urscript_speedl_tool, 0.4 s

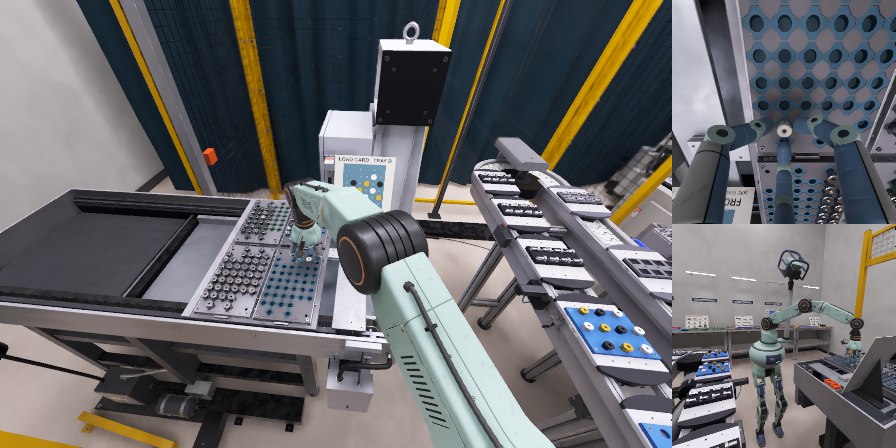R -90 618 532, 0 100 0, -81 0 58, 27, tips 0 -21 146, 19 11 146, -19 11 146. Base. Camera 626, 0 66 75, 100 0 0

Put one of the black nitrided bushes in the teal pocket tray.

speedl(in_tool([-0.013, -0.099, -0.068, 0.00, 0.00, 0.06]), a=5)
rq_move(201)
set_thumb([0.000, 0.000, 0.000])
set_index([0.000, 0.000, 0.000])
set_middle([0.000, 0.000, 0.000])
set_base([0.000, 0.000, 0.000])
